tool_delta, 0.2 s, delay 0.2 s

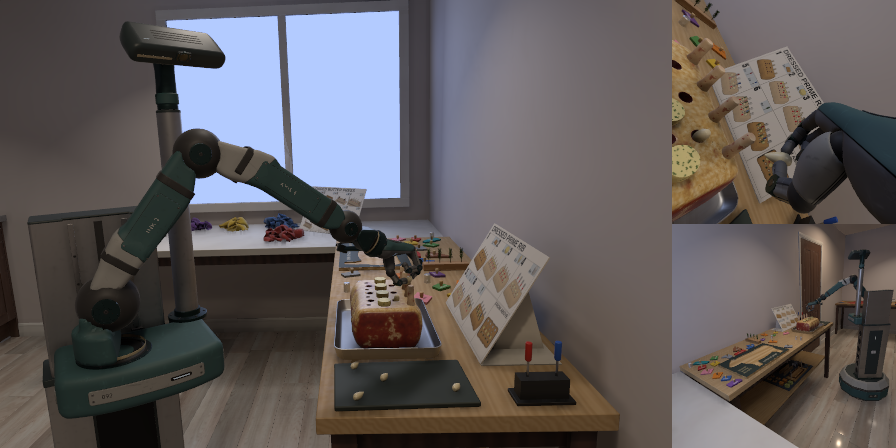R 175 369 1138, 36 93 0, 82 -31 48, 3, tips 18 33 107, 18 58 108, 6 44 67. Base. Camera 559, -1 19 98, 100 3 0

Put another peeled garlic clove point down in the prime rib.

R555523495492478458498t499500498i500498499m500500500 B500500500
